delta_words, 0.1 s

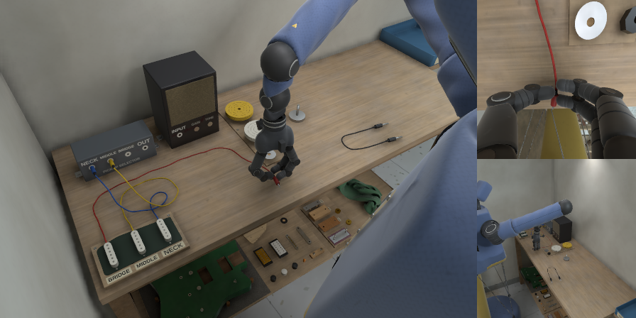R 102 784 704, 5 99 -12, 91 0 41, 1, tips 0 -14 159, 15 8 159, -15 11 160. Base. Camera 821, 0 71 70, 100 0 0

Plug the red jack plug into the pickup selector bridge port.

R left 32 up 25 near 4 cw 8 close 1t500505497i500499500m500495498 B500500500
